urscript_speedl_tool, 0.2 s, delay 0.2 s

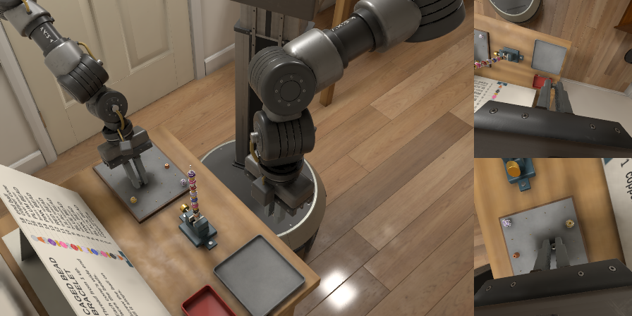R -236 1016 752, 25 91 -32, -79 0 -61, 11. L 63 768 499, 0 100 0, 67 1 -74, 11. Base. Camera 1045, 0 78 63, 100 0 0

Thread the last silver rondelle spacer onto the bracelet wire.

speedl(in_tool([0.118, -0.011, -0.134, 0.00, 0.00, 0.00]), a=5) # right
rq_move(237) # right
speedl(in_tool([0.000, 0.000, 0.000, 0.00, 0.00, 0.00]), a=5) # left
rq_move(254) # left
set_base([0.000, 0.000, 0.00])
